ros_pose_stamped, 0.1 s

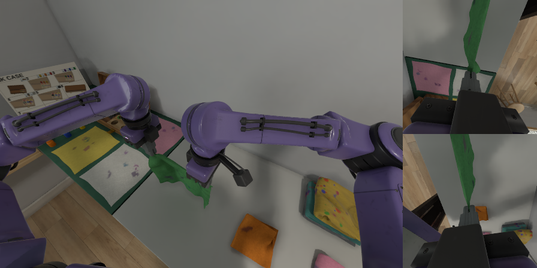R 323 15 1072, 0 0 -100, 90 -44 0, 2. L 412 201 1071, 1 0 -100, -90 43 -1, 2. Base. Head 6 46. Camera 131 8 1455, 69 7 -72, 10 -100 0
right_pose: {position: {x: 0.3227, y: 0.0154, z: 1.0717}, orientation: {x: 0.847, y: 0.531, z: 0.003, w: 0.000}}
right_gripper: {position: 0.0024}
left_pose: {position: {x: 0.4116, y: 0.2009, z: 1.0712}, orientation: {x: -0.533, y: 0.846, z: -0.002, w: 0.005}}
left_gripper: {position: 0.0022}
base: {forward: 0.0000, left: 0.0000, turn_left: 0.000}
head: {pan: 0.100, tilt: 0.799}

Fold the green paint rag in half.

right_pose: {position: {x: 0.2957, y: 0.0182, z: 1.0699}, orientation: {x: 0.847, y: 0.531, z: 0.000, w: -0.001}}
right_gripper: {position: 0.0000}
left_pose: {position: {x: 0.3848, y: 0.2048, z: 1.0701}, orientation: {x: -0.533, y: 0.846, z: 0.000, w: 0.001}}
left_gripper: {position: 0.0000}
